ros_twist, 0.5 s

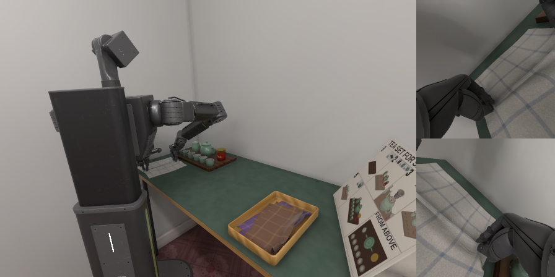R 504 -123 11, 1 1 -100, 79 61 1, 0, tips 13 30 103, 20 38 104, 4 38 102, -8 36 47, -18 35 43. L 379 35 12, 1 1 -100, -81 -58 -1, 0, tips 13 -32 103, 21 -39 105, 3 -40 103, -9 -36 47, -18 -35 43. Base. Camera -707 -350 483, 96 0 -27, -2 -100 -6

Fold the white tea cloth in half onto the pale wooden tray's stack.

right_twist: {linear: {x: 0.001, y: -0.001, z: 0.026}, angular: {x: 0.00, y: 0.00, z: 0.00}}
right_gripper: {position: 0.000}
right_thumb: {thumb_x: 0.000, thumb_y: 0.000, thumb_z: 0.000}
right_index: {index_x: 0.000, index_y: 0.000, index_z: 0.000}
right_middle: {middle_x: 0.000, middle_y: 0.000, middle_z: 0.000}
right_ring: {ring_x: 0.000, ring_y: 0.000, ring_z: 0.000}
right_little: {little_x: 0.000, little_y: 0.000, little_z: 0.000}
left_twist: {linear: {x: 0.001, y: -0.001, z: 0.026}, angular: {x: 0.00, y: 0.00, z: 0.00}}
left_gripper: {position: 0.000}
left_thumb: {thumb_x: 0.002, thumb_y: -0.002, thumb_z: -0.001}
left_index: {index_x: 0.000, index_y: 0.000, index_z: 0.000}
left_middle: {middle_x: 0.000, middle_y: 0.000, middle_z: 0.000}
left_ring: {ring_x: 0.000, ring_y: 0.000, ring_z: 0.000}
left_little: {little_x: 0.000, little_y: 0.000, little_z: 0.000}
cmd_vel: {linear: {x: 0.000, y: 0.000}, angular: {z: 0.000}}
